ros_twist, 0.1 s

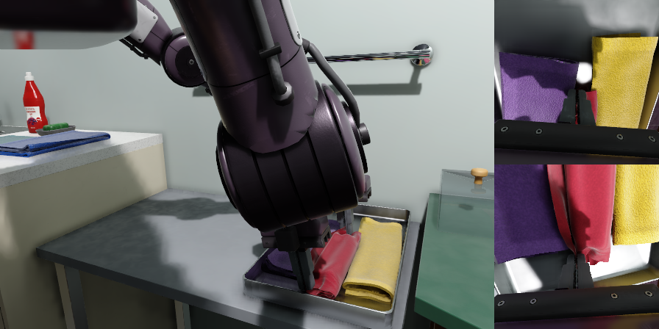R 412 1 742, 11 -18 -98, 46 -86 21, 3. L 617 92 752, 7 -8 -99, 45 -89 10, 3. Base. Camera 21 -429 1104, 53 81 -25, 83 -55 -4

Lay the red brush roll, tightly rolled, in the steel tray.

right_twist: {linear: {x: 0.003, y: -0.010, z: 0.024}, angular: {x: 0.00, y: 0.00, z: 0.00}}
right_gripper: {position: 0.004}
left_twist: {linear: {x: 0.002, y: 0.001, z: 0.009}, angular: {x: 0.00, y: 0.00, z: 0.00}}
left_gripper: {position: 0.004}
cmd_vel: {linear: {x: 0.000, y: 0.000}, angular: {z: 0.00}}
